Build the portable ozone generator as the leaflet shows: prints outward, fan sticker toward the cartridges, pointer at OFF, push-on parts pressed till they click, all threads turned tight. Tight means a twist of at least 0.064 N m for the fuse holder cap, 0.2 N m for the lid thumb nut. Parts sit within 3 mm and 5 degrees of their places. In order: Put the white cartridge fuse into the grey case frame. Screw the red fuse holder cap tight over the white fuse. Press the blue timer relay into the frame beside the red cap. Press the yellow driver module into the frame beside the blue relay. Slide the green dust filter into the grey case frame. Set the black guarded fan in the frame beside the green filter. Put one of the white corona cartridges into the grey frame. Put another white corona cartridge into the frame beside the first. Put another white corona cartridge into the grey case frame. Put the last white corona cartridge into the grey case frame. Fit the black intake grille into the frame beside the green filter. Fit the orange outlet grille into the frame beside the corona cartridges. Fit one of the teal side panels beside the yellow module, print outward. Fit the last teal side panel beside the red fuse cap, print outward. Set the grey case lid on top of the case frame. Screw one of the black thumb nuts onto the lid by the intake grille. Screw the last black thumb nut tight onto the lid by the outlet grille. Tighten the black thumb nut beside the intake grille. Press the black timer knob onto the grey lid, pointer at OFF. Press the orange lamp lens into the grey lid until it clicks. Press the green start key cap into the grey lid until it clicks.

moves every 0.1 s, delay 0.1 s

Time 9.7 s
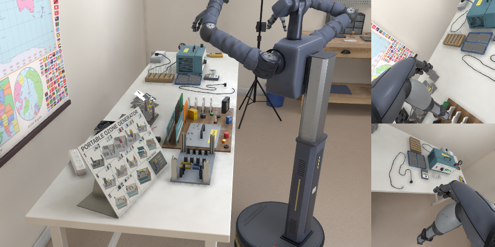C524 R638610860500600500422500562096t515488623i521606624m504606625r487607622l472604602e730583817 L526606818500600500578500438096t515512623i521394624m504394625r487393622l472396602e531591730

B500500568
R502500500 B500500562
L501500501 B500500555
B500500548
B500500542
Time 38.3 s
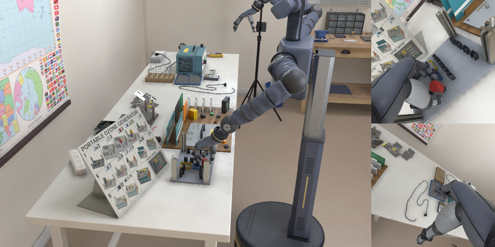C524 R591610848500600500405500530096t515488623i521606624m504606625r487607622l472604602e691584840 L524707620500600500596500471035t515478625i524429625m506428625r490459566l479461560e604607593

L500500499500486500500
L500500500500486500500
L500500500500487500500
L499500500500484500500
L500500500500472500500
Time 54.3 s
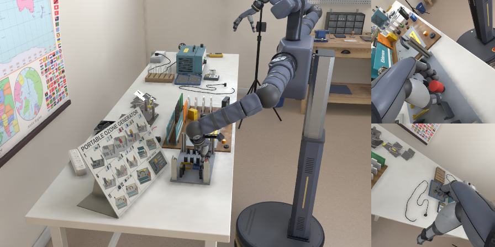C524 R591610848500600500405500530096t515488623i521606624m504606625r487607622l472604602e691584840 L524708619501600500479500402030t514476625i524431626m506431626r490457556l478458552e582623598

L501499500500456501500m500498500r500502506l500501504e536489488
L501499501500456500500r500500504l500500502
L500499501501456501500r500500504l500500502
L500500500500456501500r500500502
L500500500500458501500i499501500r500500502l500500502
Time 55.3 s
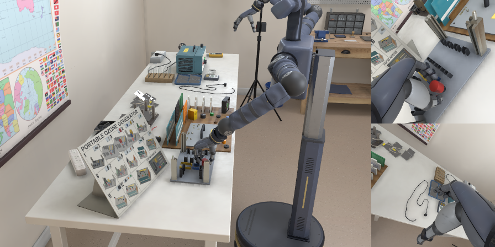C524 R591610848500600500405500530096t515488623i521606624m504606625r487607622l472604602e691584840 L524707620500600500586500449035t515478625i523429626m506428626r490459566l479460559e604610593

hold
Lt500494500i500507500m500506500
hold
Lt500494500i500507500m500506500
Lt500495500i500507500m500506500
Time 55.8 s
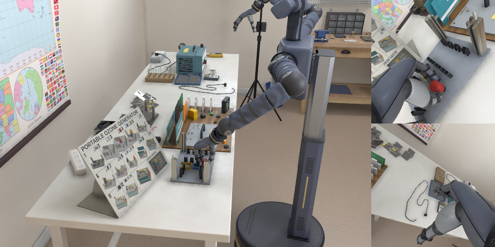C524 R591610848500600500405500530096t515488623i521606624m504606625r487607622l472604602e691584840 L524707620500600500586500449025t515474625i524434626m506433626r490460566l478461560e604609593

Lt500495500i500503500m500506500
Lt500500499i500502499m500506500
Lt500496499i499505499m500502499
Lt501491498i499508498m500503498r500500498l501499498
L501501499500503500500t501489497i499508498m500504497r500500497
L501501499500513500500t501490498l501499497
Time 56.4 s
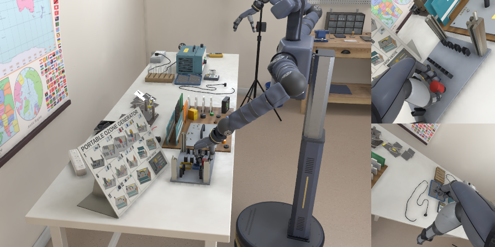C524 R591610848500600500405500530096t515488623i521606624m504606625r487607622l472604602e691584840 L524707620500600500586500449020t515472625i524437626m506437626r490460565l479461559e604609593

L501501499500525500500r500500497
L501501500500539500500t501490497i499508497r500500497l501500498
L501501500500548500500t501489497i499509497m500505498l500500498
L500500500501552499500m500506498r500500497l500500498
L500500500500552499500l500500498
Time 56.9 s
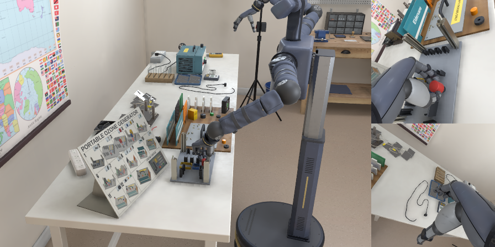C524 R591610848500600500405500530096t515488623i521606624m504606625r487607622l472604602e691584840 L524708620499600500539500408019t515471624i525437626m506436625r490460561l479460555e599618593

L501500500500552500500r500499497l500499498
L501500499500552500500t502488497r500499497l500499498
L501500499500552499500t502489497i498508498l500499498
L501500499499552499500t502492498i498507498m499504498r500499498l500499498
L501500499499551500500
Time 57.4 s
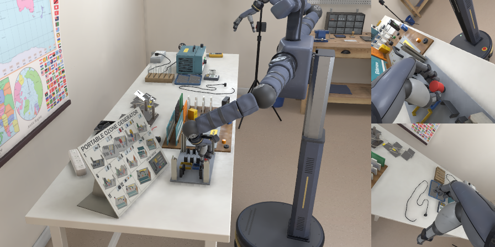C524 R591610848500600500405500530096t515488623i521606624m504606625r487607622l472604602e691584840 L524708620500600501446500416019t515471624i525437626m507437625r490459557l478459552e579624599

L500500499500545500500r500498499e478502512
L500500500500526499500
hold
hold
L501500499500501500500t501494499i499505499m500502499
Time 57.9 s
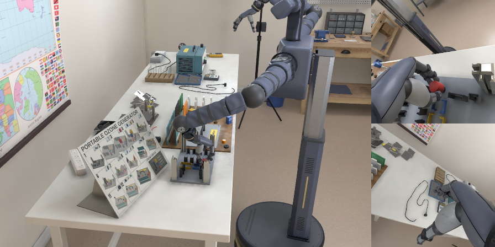C524 R591610848500600500405500530096t515488623i521606624m504606625r487607622l472604602e691584840 L524708620500600500411500454019t515472624i524437626m506437625r490457556l478458551e569626604

L501500499500500500500t500499500i500501500m500501500
L500500500500491500500t500501500i500499500m500499500
L500500500500479500500t500502500i500497500m500497500
L500500499500467500500t500503500i500496500m500496500
L500500499500457501500t500505500i500493500m500495500r500501501l500500501
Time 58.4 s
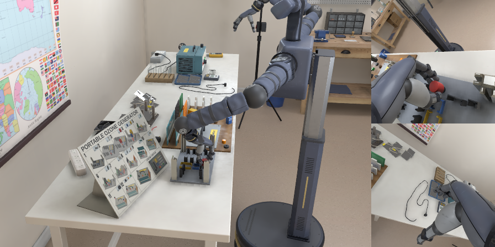C524 R591610848500600500405500530096t515488623i521606624m504606625r487607622l472604602e691584840 L524708620500600500422500437024t515474625i524435626m506435625r490457556l478458551e571626603

L500500500500452501500t500505500i500492499m500494500r500501502l501502503
L500499501500452500500i500495499r500502506l501502505
L500499500500452500500m501497500r500501504l500501503
L500499500501451501500r500501503l500501502
L500499500501451501500r500500502l500500502
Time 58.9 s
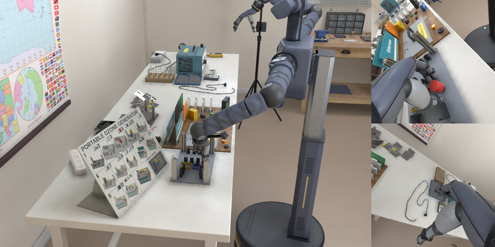C524 R591610848500600500405500530096t515488623i521606624m504606625r487607622l472604602e691584840 L524708619501600499498499400036t515478625i524428625m506428625r490459561l478460555e585623596

L501500500500452501500e538488491
L501500500500452501500r500500502
L501499501500453501500r500500502l500500502
L501499501500461501500
L499499501500472501500r500500502
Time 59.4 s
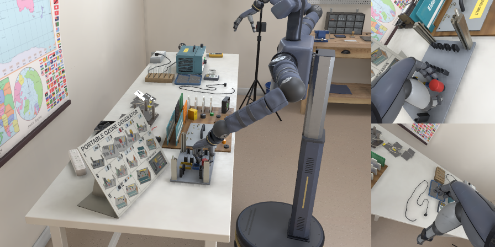C524 R591610848500600500405500530096t515488623i521606624m504606625r487607622l472604602e691584840 L524708619501600499575499434036t515479625i524428625m507428625r490460564l478460558e603615592

L499500501501485501500l501500501
hold
hold
hold
hold
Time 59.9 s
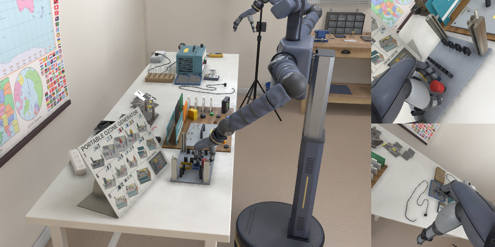C524 R591610848500600500405500530096t515488623i521606624m504606625r487607622l472604602e691584840 L524708619499600500586501450036t515479625i524428625m507428625r490460566l479461559e605610593

hold
Lt500491500i500508500m500508500
Lt500497500i499500500m500501500
Lt501491498i499503499m500503499r500500499l500500499
Lt500495500i500505500m500505500r500500501l500500501
Lt500496500i500504500m500504500
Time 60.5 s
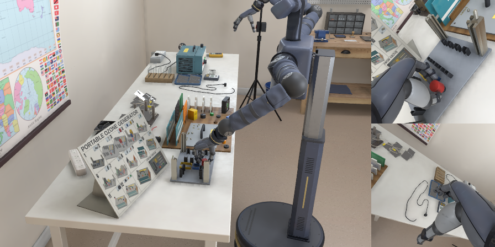C524 R591610848500600500405500530096t515488623i521606624m504606625r487607622l472604602e691584840 L524708619500600500586501449026t515472624i523431625m507431625r490460565l479461559e605611593

Lt500503501m500504501
Lt500498499m500501500
Lt501491497i499504499m500503498r500500498l500500498
L500500500t501484495i499507498m499506497r500500497
Lt501488497i499505499m499505498l501500497
L500499500500506500500r500500497l501500497
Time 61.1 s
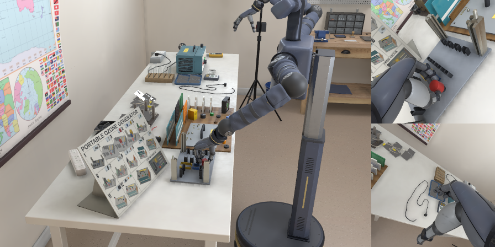C524 R591610848500600500405500530096t515488623i521606624m504606625r487607622l472604602e691584840 L524708619500600500586500449020t515470624i523435625m506436624r490460564l479461558e605611593

L500500500499516499500r500500497
L499500500500529499500i500506499l500500498
L499500500500541500500t500490497r500500497l500500498
L500500501500549500500
L500500501500551500500t497489497i499506498r499500497l500499498
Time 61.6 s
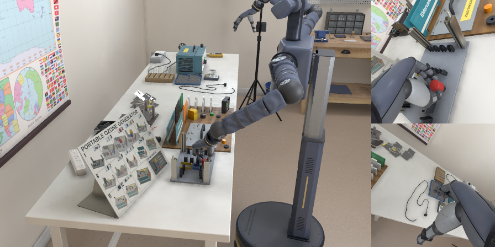C524 R591610848500600500405500530096t515488623i521606624m504606625r487607622l472604602e691584840 L524708619500600500552500415019t518470624i524434625m505437625r491460560l479460555e602617593

L500500501501546500500t496488496i499508497m501505498r499499497l500499498
L501499502500536499500t496486496i499509497l500499498
L503499501500529499500t497486496i499510497m501503499l500499498
L502499501500527500500i499508498r500499499
L502500500500527500500t495485495l500499499
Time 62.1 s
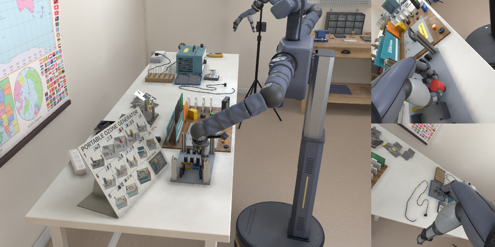C524 R591610848500600500405500530096t515488623i521606624m504606625r487607622l472604602e691584840 L523708620500600501484501401019t518470624i524435625m506437625r490459557l478459552e586622596

L501500500499527500500
L502500500499527499500t493485495r500499499
L501500500499527499500
L501500500499527500500
L501500500500526500500
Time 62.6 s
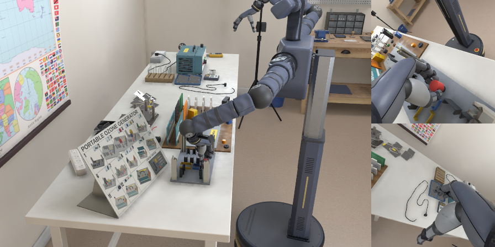C524 R591610848500600500405500530096t515488623i521606624m504606625r487607622l472604602e691584840 L524708620500600500439500421019t518470624i524435625m506437625r490458556l478458551e576625600

L501500500500526500500
L500500501500527500500t493486495i499506498m500507497r500499500e485500508
L499499502500521500500
L499499502499511500500
hold
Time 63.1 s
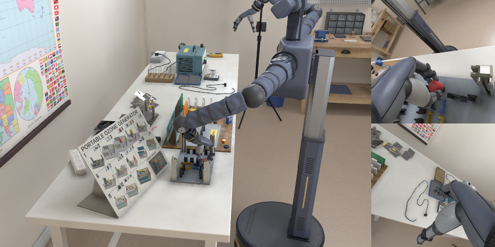C524 R591610848500600500405500530096t515488623i521606624m504606625r487607622l472604602e691584840 L524708619500600501412500453019t517470624i524436625m506436625r490457556l478458551e569626604

hold
Lt493486495
Lt496493498i500503499m500503499
Lt501500500i500500501m500501500
Lt500502500i500498500m500498500
Lt500503500i500497500m500497500
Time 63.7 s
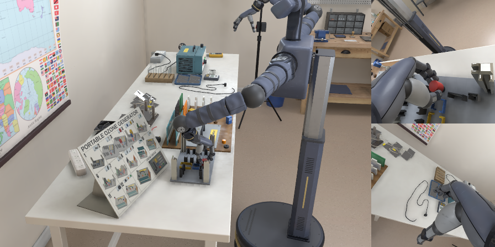C524 R591610848500600500405500530096t515488623i521606624m504606625r487607622l472604602e691584840 L524708620500600500411500454020t517470624i524435625m505436625r490457556l478458551e569626604

Lt499503500i500496500m500496500
Lt499506500i500494500m500494500r500501502l500501501
Lt499506500m500494500r500500504l500500503
Lt498504500m501496500r500502506l500501503
Li500498500r500501503l501502506
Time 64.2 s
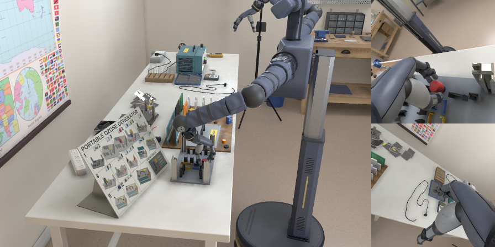C524 R591610848500600500405500530096t515488623i521606624m504606625r487607622l472604602e691584840 L524708620500600500411500454033t517477624i524429625m506429625r490458558l478459552e569626604

Lt499501500r500503504
L500495500r500502503l500500503
L500487500r500501503l500500502
L501474501r500500502
L501460501
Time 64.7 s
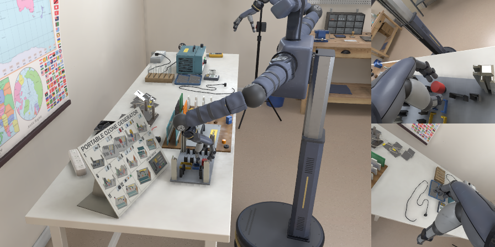C524 R591610848500600500405500530096t515488623i521606624m504606625r487607622l472604602e691584840 L524705620500600500411500454036t515479624i524427625m506428625r490461564l478460558e570625604

L504456510500499500500r500499502
L509462527500498500500l501500501
L513471541500498499500
L515479548500497499500
L516486551501497500500
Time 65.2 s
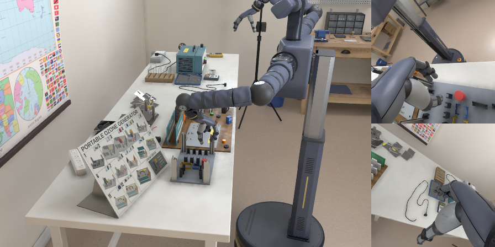C524 R591610848500600500405500530096t515488623i521606624m504606625r487607622l472604602e691584840 L527686630500600500412499452037t515479624i524427625m506428625r490459566l479461560e576622600

L517491552501497500500
L517493552501497499500
L517495552501496499500
L517496553501496500500
Re500500499 L517498554501496500500e482497510
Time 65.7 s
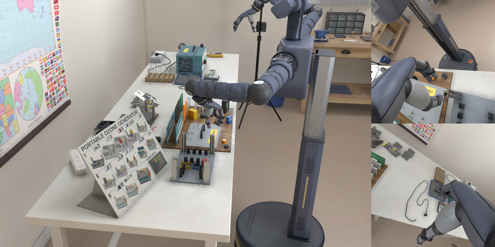C524 R591610848500600500405500530096t515488623i521606624m504606625r487607622l472604602e691584840 L536680658500600500415500447037t515479624i524427625m506428625r490459566l479460560e574622601

L517499554501497500500
L516499553501497500500
L517501554501496499500
L517503554501496500500
L517504553501496500500
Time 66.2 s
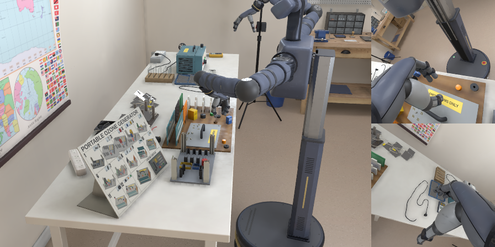C524 R591610848500600500405500530096t515488623i521606624m504606625r487607622l472604602e691584840 L545679686500600499419500442037t515479624i524427625m506428625r490459566l479460560e562621609

L517505553501497500500e469499529
L516507554501497500500
L516508554501497500500
L517511553501496500500
L517513552501496500500e473505546
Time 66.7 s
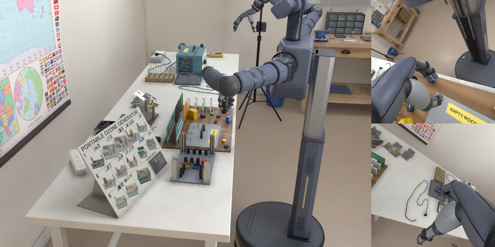C524 R591610848500600500405500530096t515488623i521606624m504606625r487607622l472604602e691584840 L554682714500600499422499438037t515479624i524427625m506428625r490459566l479460560e545622626

L515518549501497500500e476505547
L513523544501498500500
L511525533501498500500
L506522519
L502516507
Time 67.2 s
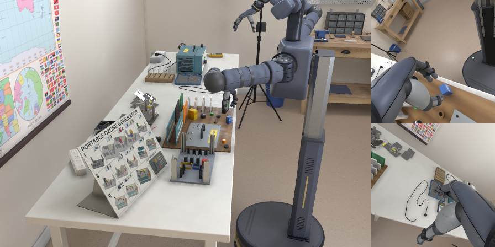C524 R591610848500600500405500530096t515488623i521606624m504606625r487607622l472604602e691584840 L561692738500600499425500434037t515479624i524427625m506428625r490459566l479460560e534627648

L500508502
hold
hold
L500500500
L500505500
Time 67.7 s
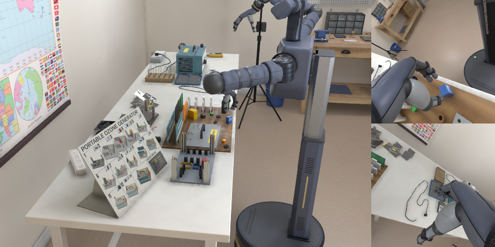C524 R591610848500600500405500530096t515488623i521606624m504606625r487607622l472604602e691584840 L562696740500600500425500433037t515479624i524427625m506428625r490459566l479460560e533629650

L500514499
L499522499500499500500
L499525500
L500524500e501510503
L500519500e501508502
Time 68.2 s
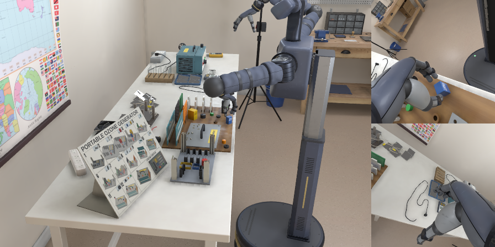C524 R591610848500600500405500530096t515488623i521606624m504606625r487607622l472604602e691584840 L562704740500600500426500433037t515479624i524427625m506428625r490459566l479460560e534634651

L500512500e501506500
Le500502500
L500501499
L500500500
hold
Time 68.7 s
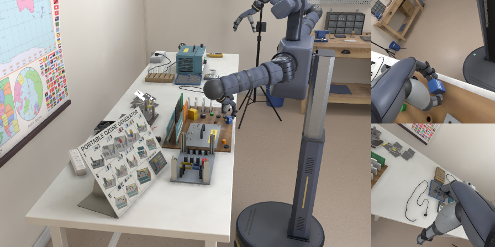C524 R591610848500600500405500530096t515488623i521606624m504606625r487607622l472604602e691584840 L562710740500600500426500433037t515479624i524427625m506428625r490459566l479460560e534636652

Lt500496500i500504500m500505500
hold
Lm500505500
Lt500497500i500504500m500505500
Lt500497500m500505500
Li500503500m500505500
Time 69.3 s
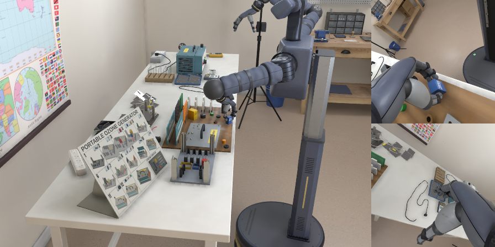C524 R591610848500600500405500530096t515488623i521606624m504606625r487607622l472604602e691584840 L562710740500600500426500433028t515475624i524432625m506433625r490459566l479460560e534636652

Lt499502500i500504500m500499499
Li500501500m500499499
Lt500492498i499502499m500505498r500500499l500500499
Lt501483496i499505498m499509497r500500497l500500497
Lt502477494i498509498m499512497
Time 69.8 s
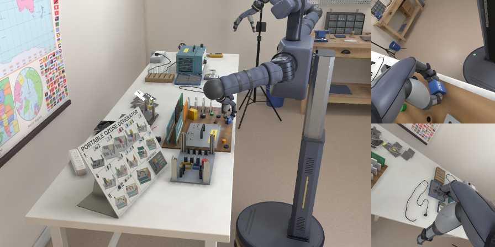C524 R591610848500600500405500530096t515488623i521606624m504606625r487607622l472604602e691584840 L562710740500600500426500433026t515476624i524435625m507435625r490459566l479460560e534636652

Lm499511496r500500497
L500495499i499509497r500500497l501500498
L500487499t501480494i499509497l501500498
L498476495500498500500r500500497l500500498
L495464487500496500500r500500497l500500498
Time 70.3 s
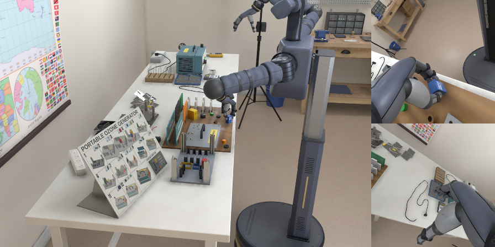C524 R591610848500600500405500530096t515488623i521606624m504606625r487607622l472604602e691584840 L562707740500600500426500433023t515473624i523435625m506436625r490460562l479460556e534635651

L491459478500495500500e508475469
L488461468500494500500r499499497l500499498e515477459
L485467461500493500500e522483453
L483473456500493499500e527487453
L481477453500493499500r500499498l500499498e532490453
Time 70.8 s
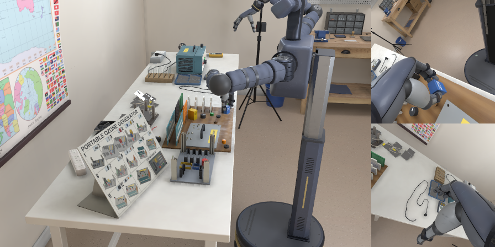C524 R591610848500600500405500530096t515488623i521606624m504606625r487607622l472604602e691583840 L556688726500600500433500425023t515473624i523435625m506436625r490459558l479459553e541624633

L480480452499493500500e535492455
L480484451499493500500e537494460
L480487450499492500500e538497464
L480490449499492500500t500480494r500499499e539499469
L479492449499492500500e537500474
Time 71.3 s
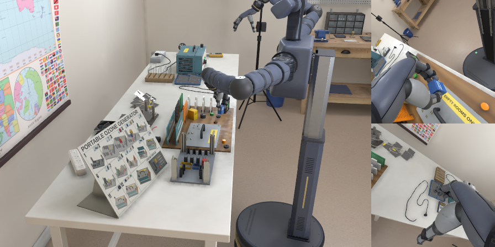C524 R591610848500600500405500530096t515488623i521606624m504606625r487607622l472604602e691584840 L546678700500600501444500417023t515473624i523435625m506436625r490458556l478458551e560621610

L478494449499492499500e534500479
L478496449500491499500
L478498449500491500500
L479499449499492500500
L480501449499492500500
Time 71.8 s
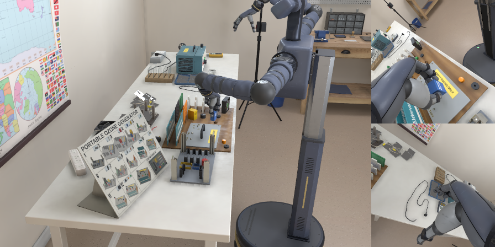C524 R591610848500600500405500530096t515488623i521606624m504606625r487607622l472604602e691584840 L535675673500600501459501409023t514473624i523435625m506436625r490457555l478458551e579621599

L479504449499492500500
L479506449499492500500
L479508449499493500500
L480512450499493500500
L480516451499493500500
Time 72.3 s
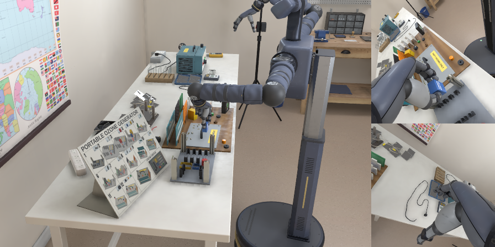C524 R591610848500600500405500530096t515488623i521606624m504606625r487607622l472604602e691584840 L524677645500600501472501404023t514473624i523435625m506436625r490457555l478458551e586621596

L481523455499493500500
L483531460499494500500
L487539470499495501500
L493544484500497501500
L498541495500498500500
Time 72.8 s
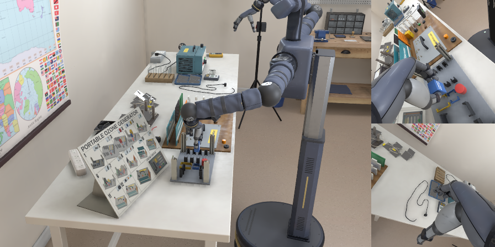C524 R591610848500600500405500530096t515488623i521606624m504606625r487607622l472604602e691584840 L515691622500600500484500401023t514473624i523435625m506436625r490457555l478458551e582622597

L500531500499499500500
L500518501
hold
L501501500i499508498m500512495
hold
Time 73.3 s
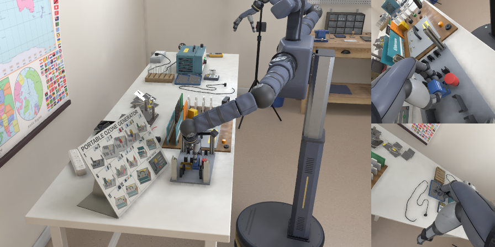C524 R591610848500600500405500530096t515488623i521606624m504606625r487607622l472604602e691584840 L514705621500600500486500401023t514473624i523435625m506436625r490457555l478458551e577624600

hold
L501500501500500502500
L501501501501501503500
L502501501501501503500
L502501501501501502500
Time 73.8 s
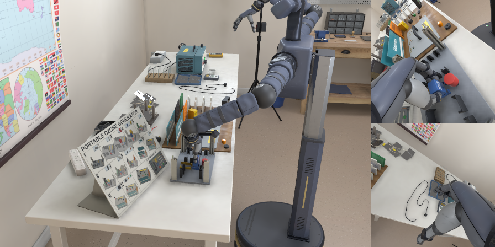C524 R591610848500600500405500530096t515488623i521606624m504606625r487607622l472604602e691584840 L515705621498600500485500401023t514473624i523435625m507436625r490457555l478458551e579624599

hold
hold
hold
L500501501501499500500
L500502501501498500500
L500504500
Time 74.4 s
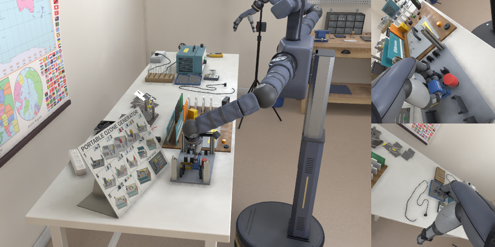C524 R591610848500600500405500530096t515488623i521606624m504606625r487607622l472604602e691584840 L515706622496600502485501401023t514473624i523435625m507436625r490457555l478458551e579624599

L500505500
hold
hold
hold
L500498500
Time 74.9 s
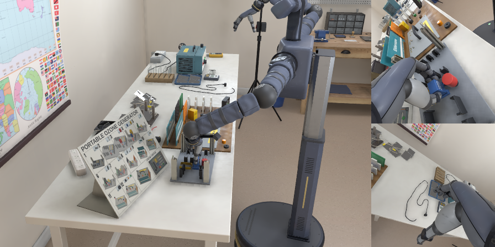C524 R591610848500600500405500530096t515488623i521606624m504606625r487607622l472604602e691584840 L515707622496600502486501401023t514473624i523435625m507436625r490457555l478458551e579624599

L500494500
L500491501
L501491500
L500494500
hold
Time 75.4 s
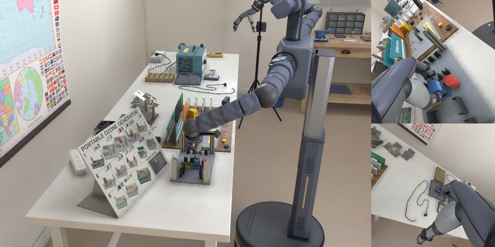C524 R591610848500600500405500530096t515488623i521606624m504606625r487607622l472604602e691584840 L515704621496600502486501401023t514473624i523435625m507436625r490457555l478458551e580624598

hold
hold
L500504500
L500508500
L500509500t502481494i500507498m499513494
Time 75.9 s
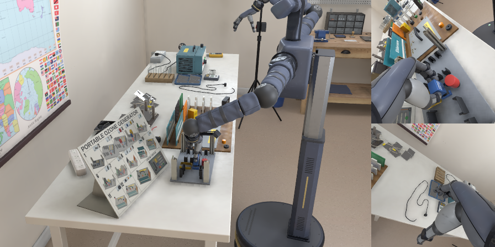C524 R591610848500600500405500530096t515488623i521606624m504606625r487607622l472604602e691584840 L515705622496600502486502401023t514473624i523435625m507436625r490457555l478458551e580624598

L500508499
hold
hold
hold
L500504500
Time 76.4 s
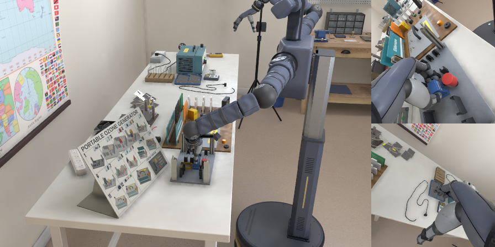C524 R591610848500600500405500530096t515488623i521606624m504606625r487607622l472604602e691584840 L515707622496600502486501401023t515474624i524436625m506437625r490457555l478458551e579624599

L500507500
L500509500
L500509500
L500511500
L500512500
